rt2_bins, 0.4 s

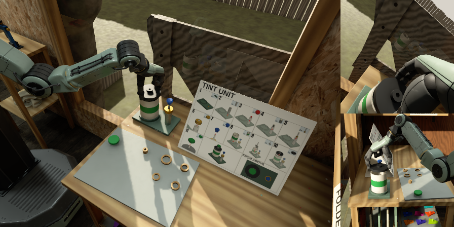R 646 369 172, 1 -1 -100, 17 98 0, 88, tips 19 4 149, 31 111 150, 8 110 150, -14 52 68. Camera 1011 -292 770, -26 67 -70, 91 41 5

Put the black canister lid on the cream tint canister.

0 125 131 113 128 128 128 94 128 128 128 128 128 128 128 128 128 128 128 128
